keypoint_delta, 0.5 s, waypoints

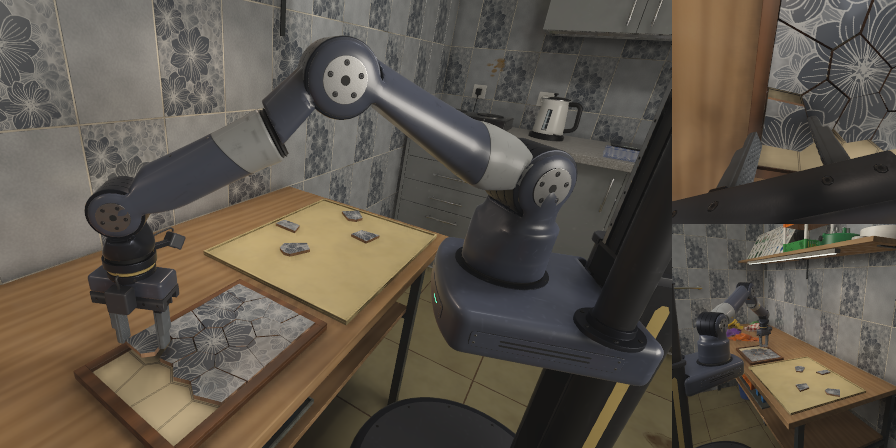R -272 433 470, 1 100 0, 99 0 -10, 56. Base. Camera 479, 3 41 91, 100 -8 0

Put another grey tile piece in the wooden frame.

R501513504505499500494500501
